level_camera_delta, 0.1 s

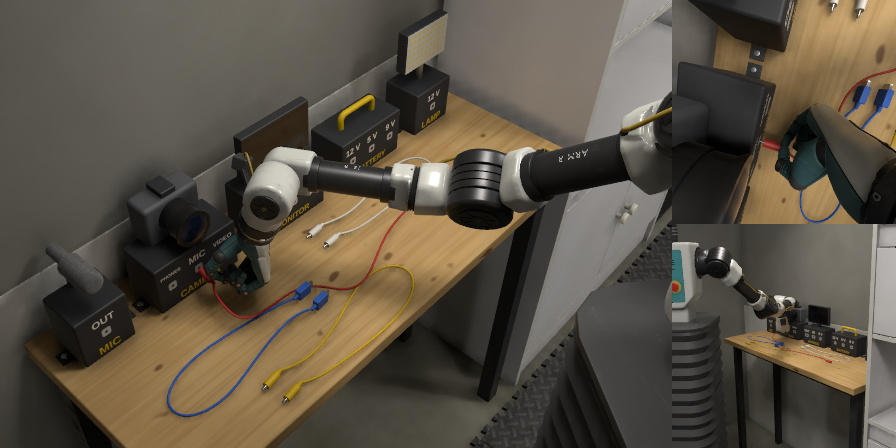R -196 969 874, -78 58 -25, 48 80 35, 0, tips 17 40 107, 19 52 108, 7 43 73, -10 40 65, -21 39 59. Base. Camera 1018, 1 69 72, 100 -1 0

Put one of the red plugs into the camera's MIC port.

R499501500500500500500t501504497i501495498m500500499r500501499l500501499
